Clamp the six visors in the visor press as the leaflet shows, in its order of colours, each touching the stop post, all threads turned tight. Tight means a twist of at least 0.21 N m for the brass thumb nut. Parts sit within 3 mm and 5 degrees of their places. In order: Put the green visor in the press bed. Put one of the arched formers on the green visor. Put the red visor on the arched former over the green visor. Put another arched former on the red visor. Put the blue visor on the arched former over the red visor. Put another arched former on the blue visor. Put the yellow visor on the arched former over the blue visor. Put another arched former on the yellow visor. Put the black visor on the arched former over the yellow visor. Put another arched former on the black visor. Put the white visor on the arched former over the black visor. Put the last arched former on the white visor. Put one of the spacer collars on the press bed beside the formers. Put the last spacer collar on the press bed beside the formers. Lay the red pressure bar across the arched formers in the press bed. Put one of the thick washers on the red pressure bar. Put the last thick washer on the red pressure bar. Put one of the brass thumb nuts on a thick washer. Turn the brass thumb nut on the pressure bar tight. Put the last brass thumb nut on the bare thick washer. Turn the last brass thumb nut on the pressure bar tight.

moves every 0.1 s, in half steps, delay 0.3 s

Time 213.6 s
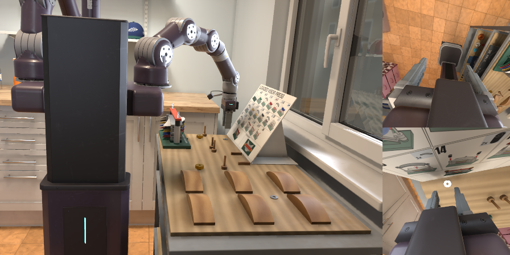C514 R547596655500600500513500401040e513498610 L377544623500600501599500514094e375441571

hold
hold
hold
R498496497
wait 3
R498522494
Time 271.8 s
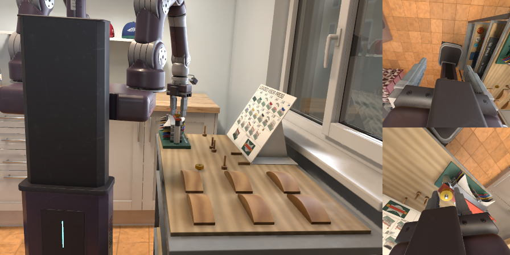C514 R490576611500600499415501553039e478458578 L385544623500600501600500499094e375441572

R499498498500620500500
R499498498500620500500
R499498498500618500500
R499498498500618500500
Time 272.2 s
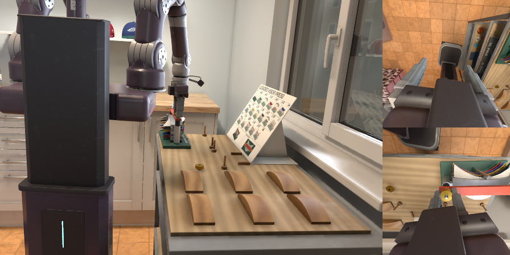C514 R490577611500600499478501598029e478458578 L385544623500600501600500499094e375441571

R499498498500618500500
R499498498500620500500
R499498498500620500500
R499498498500620500500
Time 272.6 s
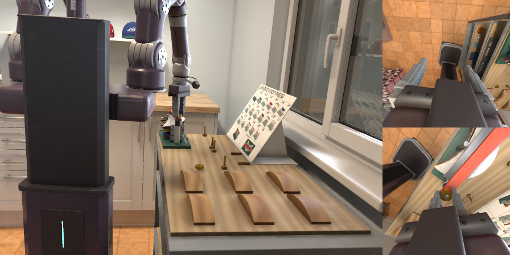C514 R490577611499600500562501579029e478458578 L385544623500600501600500499094e375441571

R499498498500618500500
R499498498500618500500
R499498498498620501500
R499498496501622502500
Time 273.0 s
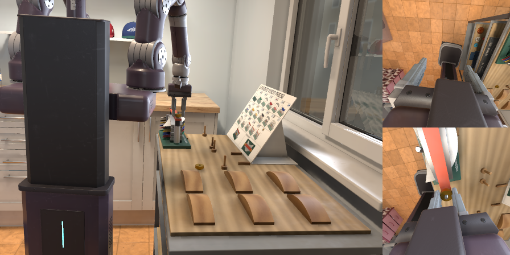C514 R490577611499600500600501502029e479458579 L385544623500600501600500499094e375441572

R498498497501622502500
R499498498500622500500
R499498498500622500500
R499498498500622500500
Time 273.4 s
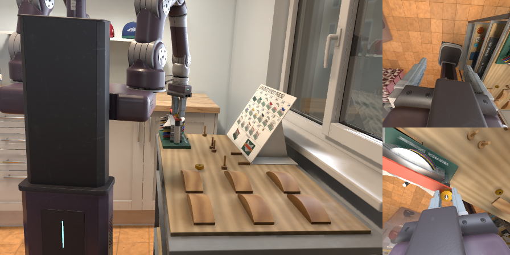C514 R490577611500600500566501425028e479458579 L385544623500600501600500499094e375441571

R499498498501622502500
R499498498502614499500
R499498498502572499500
R499498498500526500500
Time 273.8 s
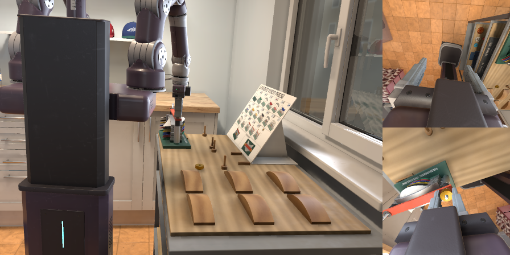C514 R490577611500600500484500401029e479458579 L385544623500600501600500499094e375441571

hold
hold
R499498498500516500500
R499498498500530500500
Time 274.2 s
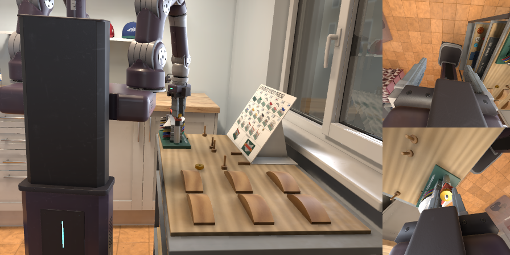C514 R490577611500600500436500423029e479458579 L385544623500600501600500499094e375441572

R499498498500536500500
R501498497500534500500
R501498497500522500500
hold
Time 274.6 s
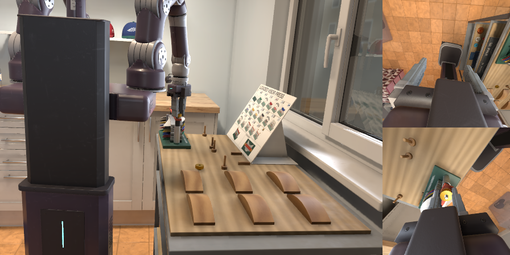C514 R490577611500600500429500429029e478458579 L385544623500600501600500499094e375441572

hold
R499498498502502499513
hold
hold
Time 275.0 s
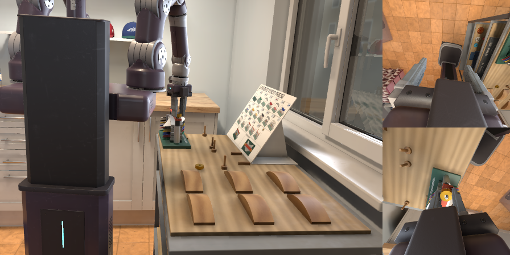C514 R490577611500600500419500441029e479458579 L385544623500600501600500499094e375441571

hold
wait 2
R503468491500492500504
R507442478500482500500
R514460454500460500500
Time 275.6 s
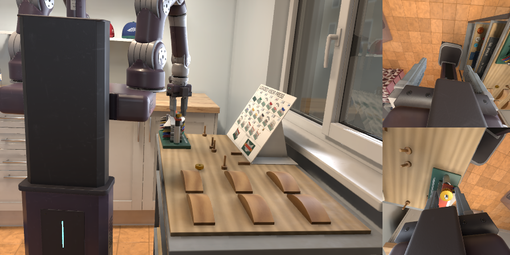C514 R490577611500600501419501442042e478458579 L385544623500600501600500499094e375441571

R523496434498438501500
R526518424498428501500
R527526423499426498500e520508472 Le500498500
R527532423499426498500e522514475 Le500496500
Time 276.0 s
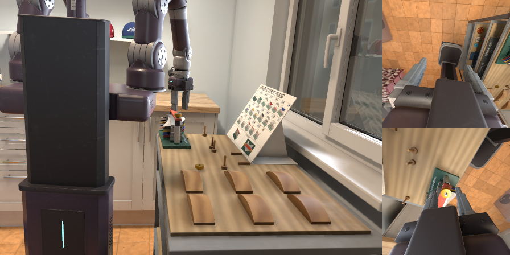C514 R492569606500600501428501430046e478452572 L385544623500600501600500499094e375441571

R526534424499426498500
R525534423499426498500
R526536421499426498500
R526536421499426498500
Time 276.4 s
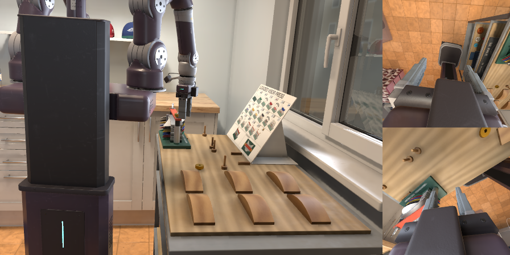C514 R498575590500600501474501403046e482453566 L385544623500600501600500499094e375441572

R526536421499426498500
R526536421499426498500
R528536420499426498500e534532457 Le500498500
R526536421499426498500e531534452 Le500496500
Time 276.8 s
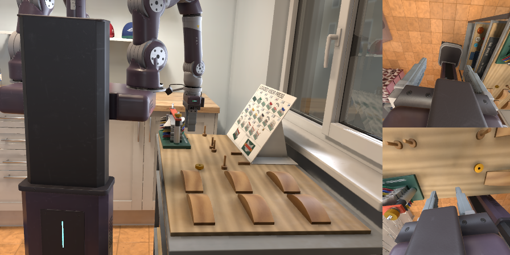C514 R504583575499600501528501404046e490458562 L385544623500600501600500499094e375441572

R526534424499428498500e531534452 Le501496502
R521530435499438498500e525528459 Le501496502
R515522451499454498500e518522466
R510510472499474498500e505512479
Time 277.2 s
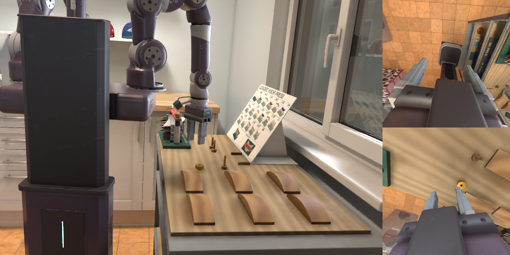C514 R510591559499600501573501432046e497465553 L385544623500600501600500499094e375441572

Re493506490
Re487502495
hold
hold
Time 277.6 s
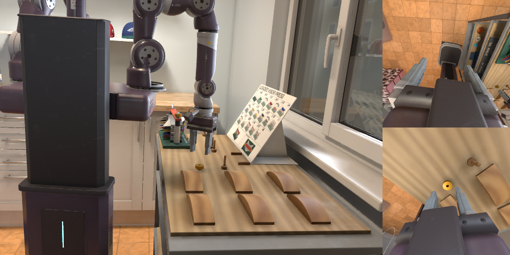C514 R513596548499600500592500461046e502469546 L385544623500600501600500499094e375441572

hold
hold
R499524498e512524499 Le500498500
R498546497e516546499 Le500496500
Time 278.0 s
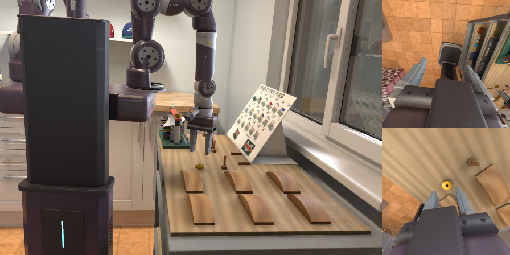C514 R513595548500600500592500461046e501470546 L385544623500600501600500499094e375441572

R498552497e508552497 Le501496502
R499546496502500499500e502548496 Le501496502
R498538497e501538497 Le501496502
R499526498e499528498
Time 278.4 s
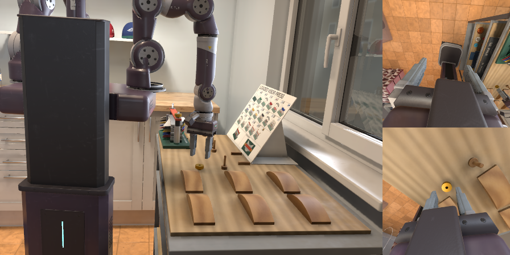C514 R513601548500600500592500461046e503474546 L385544623500600501600500499094e375441572

R497514499e497516499 Le499502496
Re497504499
hold
hold
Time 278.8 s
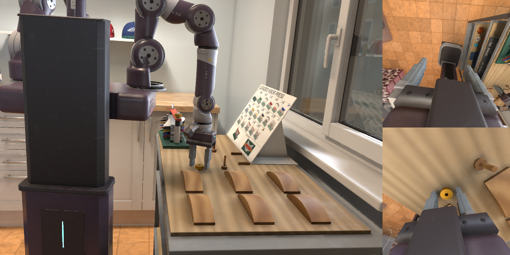C514 R513609547500600500592500461046e504483546 L385544623500600501600500499094e376440572

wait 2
R500498500
Re500500500
Re497502499
Re494502499
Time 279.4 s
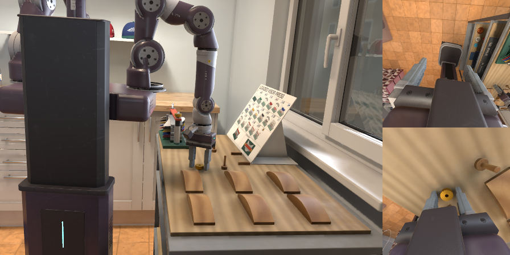C514 R513610547500600500592500461046e503484546 L385544623500600501600500499094e375441572

Re494502499
Re494502499
Re519498504 Le502500499
hold
R500500500500500500460
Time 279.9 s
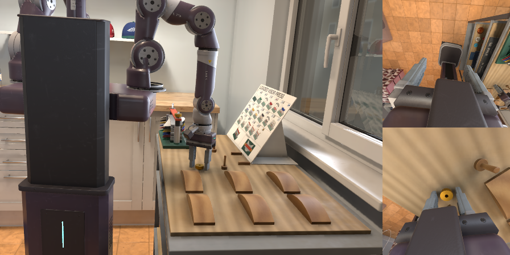C514 R513610547500600500592500461046e504483546 L385544623500600501600500499094e375441572

R500500500500500500460
R497498499500500500469
R497498499
hold
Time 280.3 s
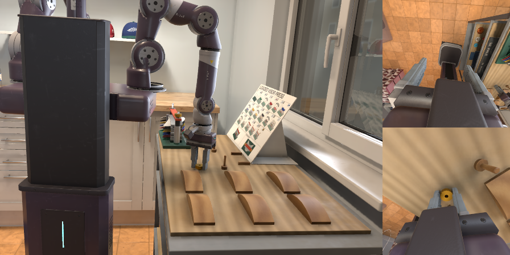C514 R513610548500600500592500461029e506483546 L385544623500600501600500499094e375441572

hold
R499478498
R498456504500494500500e470462499
R489444530500476500500e470450520 Le501500502
R478442556500456500500e483444546 Le500502500
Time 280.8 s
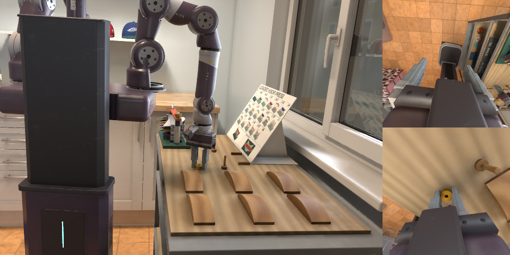C514 R513610548500600500592500461029e506483546 L385544623500600501600500499094e375441572

R473444577501440502500e487446562 Le501502497
R469450586501432502500e487450569 Le499502498
R466452589501430502500e476454565 Le501500497
R466450589501430502500
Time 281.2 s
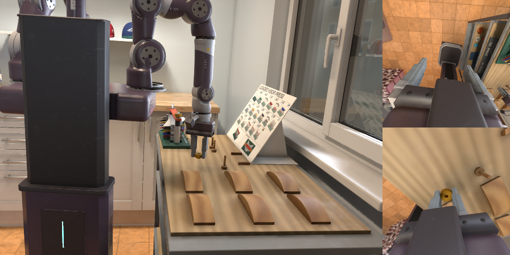C514 R512599554500600500597500477029e500473550 L385544623500600501600500499094e376441572

R468446587501432502500
R469442586501432502500
R469442586501432502500
R471442588501432502500
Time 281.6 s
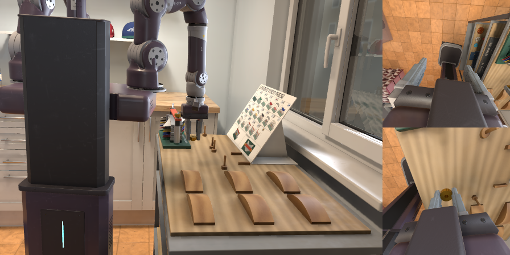C514 R506589573500600499596500527029e493463563 L385544623500600501600500499094e375441572

R471442588502432503500
R471446588502432503500
R472460590501432502500
R470476591501430502500
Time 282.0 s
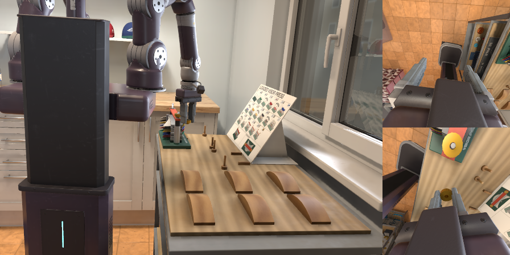C514 R499577591501600499572500570029e482456567 L385544623500600501600500499094e375441572

R468488592501428502500
R468496592501428502500
R470498591503430501500
R470498591503430501500
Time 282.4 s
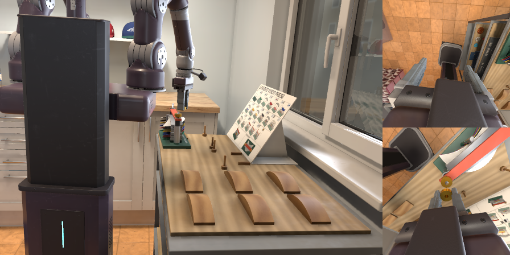C514 R494568610500600499529501596029e478455573 L385544623500600501600500499094e375441572

R468498592503428501500
R468500592503428501500
R470500591503430501500
R471500588503432501500
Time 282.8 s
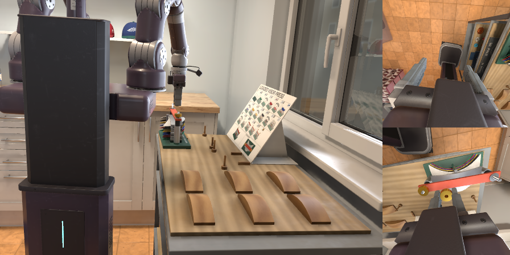C514 R487568630500600499478501597029e475460584 L385544623500600501600500499094e375441572

R474500576503442501500
R481500557503456501500
R489498530503476501500
hold
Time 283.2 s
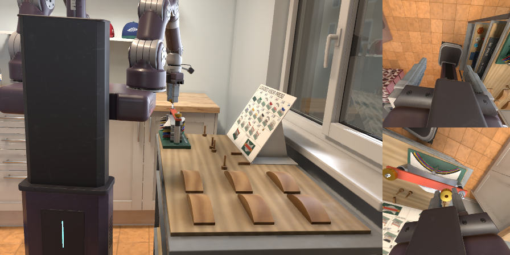C514 R481568649500600499433501574029e472468595 L385544623500600501600500499094e375441572

R499498498500498500500
hold
hold
hold
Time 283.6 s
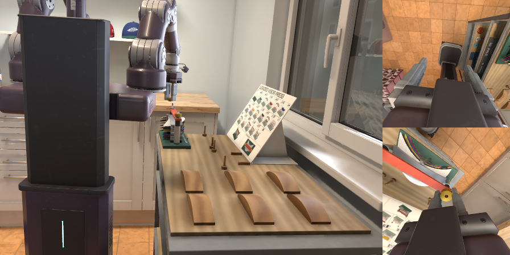C514 R479568657500600500419500559029e471471599 L385544623500600501600500499094e375441572

hold
hold
hold
hold
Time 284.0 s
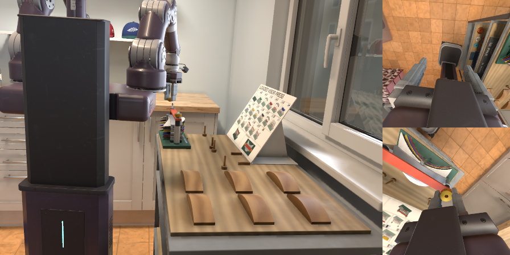C514 R479568657500600500419501558029e471472600 L385544623500600501600500499094e375441572

R508498509500482500500
R515502519502464499500
R514506517503468501500
R510510510503480501500
R505510504500490500500
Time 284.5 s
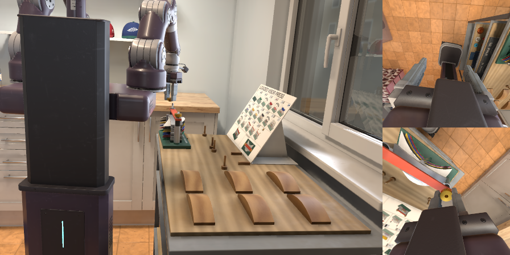C514 R479568658500600500416501554029e472472600 L385544623500600501600500499094e375441572

R500510500
R498506497
R498502497
hold
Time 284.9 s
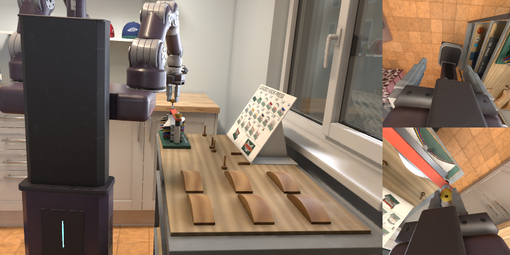C514 R482571661500600500408500539029e473475602 L385544623500600501600500499094e375441572

hold
hold
R499508498 Le501490512
R499518498
R499520498
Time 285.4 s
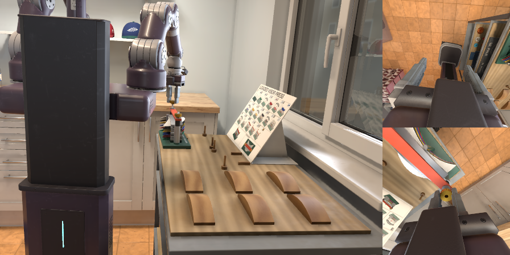C514 R482572661500600500408500539029e473476603 L385544623500600501600500499094e375441572

R499514498
R499504498
hold
hold
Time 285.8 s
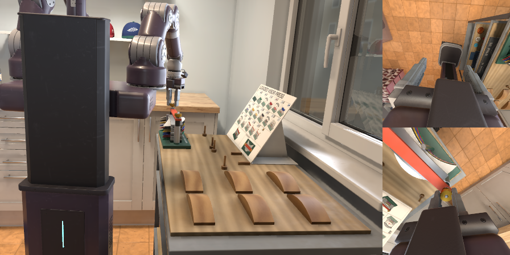C514 R482575661500600500408500539029e473477604 L385544623500600501600500499094e376440573

hold
R497500499500550500500
R497500499500598500500
R497500499500618500500
R497500499500622500500
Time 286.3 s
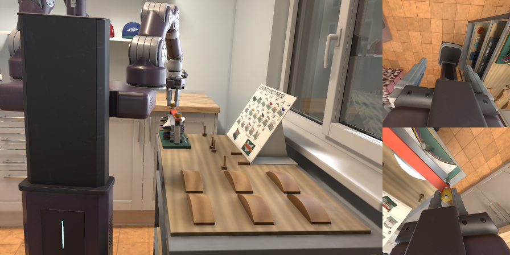C514 R482575661500600500408500539029e473478605 L385544623500600501600500499094e376440573

R498500501500622500500
R498500501500622500500
R498500501500622500500
R498500501500622500500
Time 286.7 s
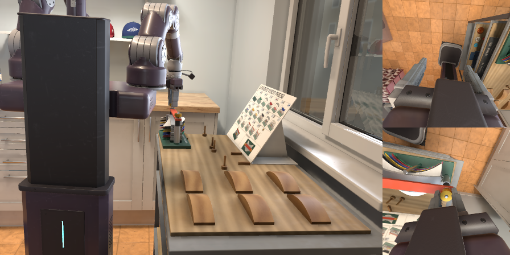C514 R482576661500600500463500593029e473478605 L385544623500600501600500499094e376440573

R499500503500622500500
R499500503501622502500
R499500503501622502500
R501500502501622502500
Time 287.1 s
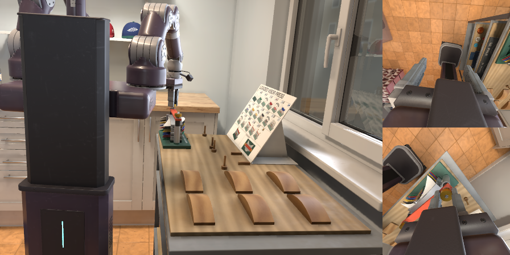C514 R482576661500600500549500587029e473478605 L385544623500600501600500499094e376440573

R501500502501620502500
R501500502500620500500
R503498501500622500500
R503498501503622501500
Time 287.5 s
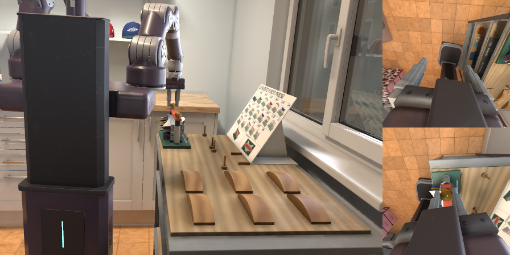C514 R482576661499600500599501516028e474478605 L385544623500600501600500499094e376440573

R502498499502622499500
R502498499500622500500
R502498499500622500500
R502498499502622499500
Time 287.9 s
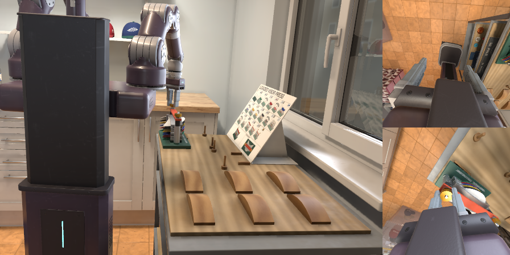C514 R482576661499600500575501434028e474478605 L385544623500600501600500499094e376440573

R501498497502622499500
R501498497500620500500
R501498497500620500500
R501498497500620500500
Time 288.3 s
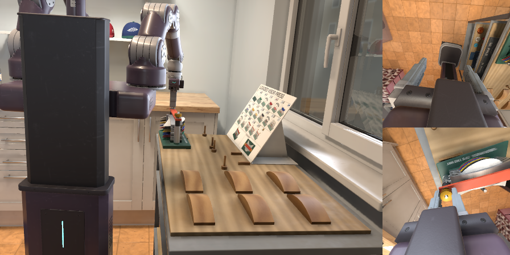C514 R482576661500600501495501400028e474477605 L385544623500600501600500499094e376440573

R499498498500620500500
R499498498500612500500
R499498498500570500500
R499498498500526500500
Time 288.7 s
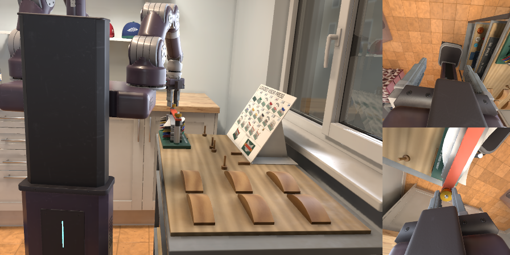C514 R482576661500600501419500441028e474477605 L385544623500600501600500499094e376440573

hold
hold
hold
hold
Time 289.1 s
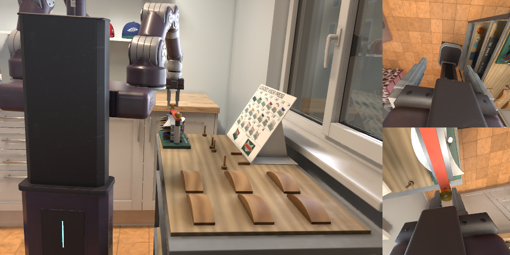C514 R482576661501600500400501491028e473477605 L385544623500600501600500499094e376440573

R498498497
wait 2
R499498496500450500511
R499498496500402500500
R501498497500382500500
R500496500501380502500
R500498500500378500500
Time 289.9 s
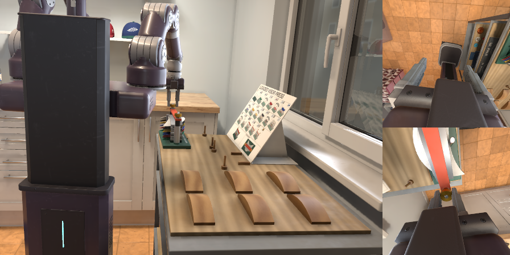C514 R482576661501600500403501477037e473477605 L385544623500600501600500499094e376440573

R499498498500378500500
R499498498500378500500
R499498498500380500500
R499498498500380500500
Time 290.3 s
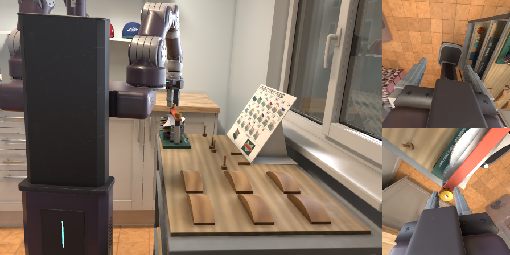C514 R482576661500600501456501410039e474477605 L385544623500600501600500499094e376440573

R499496498500380500500
R499496498500380500500
R501498497500378500500
R501498497500378500500
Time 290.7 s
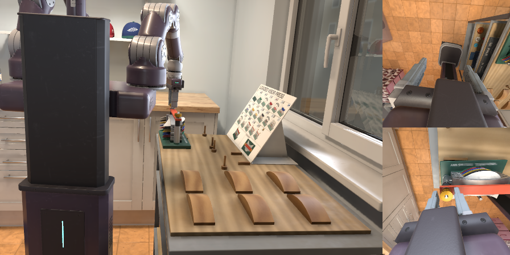C514 R482576661499600501543501410039e474477605 L385544623500600501600500499094e376440573

R499498498502380499500
R498498497502380499500
R499498496500380500500
R501498497500380500500
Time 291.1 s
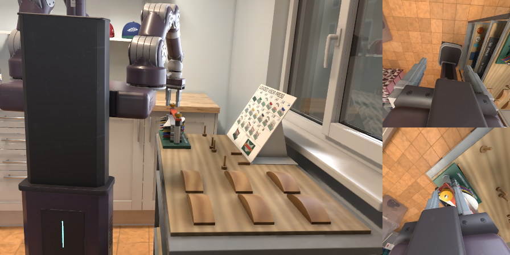C514 R482576661499600500597501477039e474477605 L385544623500600501600500499094e376440573

R499498498502378499500
R499498498502378499500
R499498498500380500500
R499498498500380500500
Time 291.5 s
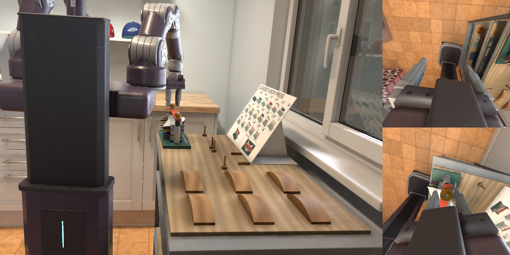C514 R482576661499600500579501561039e474477605 L385544623500600501600500499094e376440573

R501498497502380499500
R501496497502380499500
R499496498502378499500
R499498498502378499500
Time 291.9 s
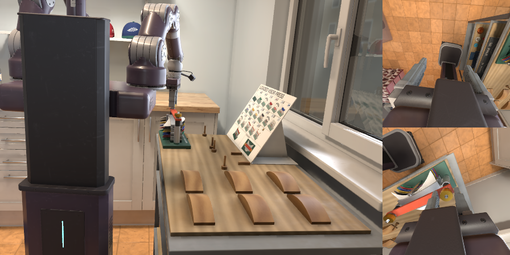C514 R482576661499600499501501600039e474477605 L385544623500600501600500499094e376440573

R499498498500388500500
R499498498500430500500
R499498498500474500500
hold
